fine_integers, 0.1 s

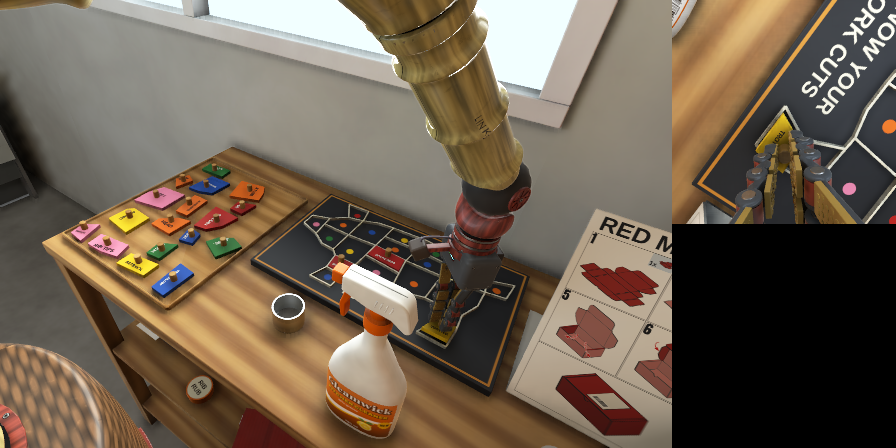R 662 -164 919, 1 0 -100, 60 80 0, 10. Base. Camera 216 -310 1450, 57 54 -63, 72 -69 6
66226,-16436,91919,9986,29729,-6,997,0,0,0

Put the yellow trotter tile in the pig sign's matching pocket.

66185,-16378,91695,10119,29690,-4,21,-8,-7,0
